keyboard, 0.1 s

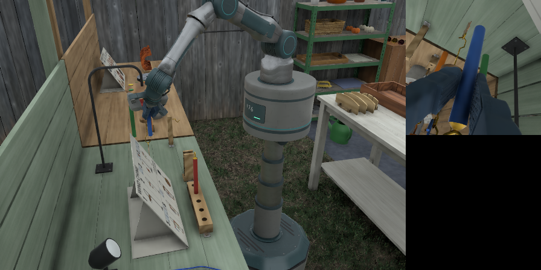R -248 563 1306, -33 77 55, -85 0 -52, 17. Base. Camera 1676, -1 45 89, 100 2 0

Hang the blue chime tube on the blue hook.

> r1 w1 x4
